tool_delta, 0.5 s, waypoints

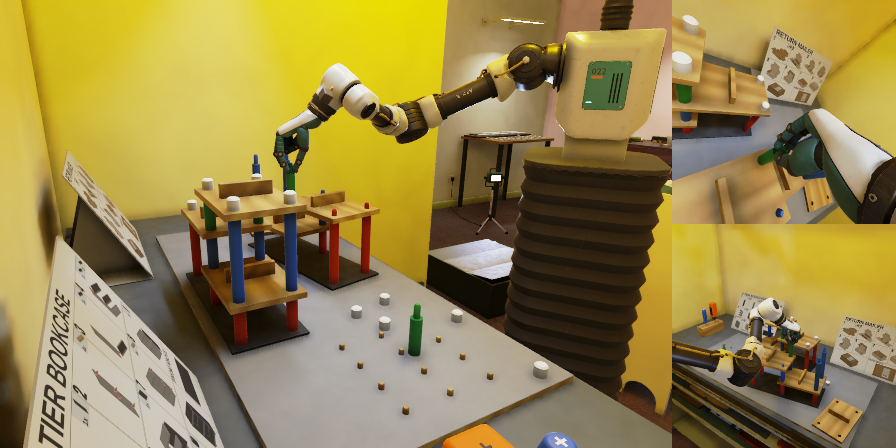R -104 189 1069, -4 100 -2, -99 -4 11, 1, tips 15 39 124, 23 55 126, 6 55 125, -10 43 56, -22 41 51. Base. Camera 450, 0 30 96, 100 -1 0

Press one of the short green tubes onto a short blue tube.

R501499498500500500499t501508497i499496498m500497498r500500500l501499501 B500500500
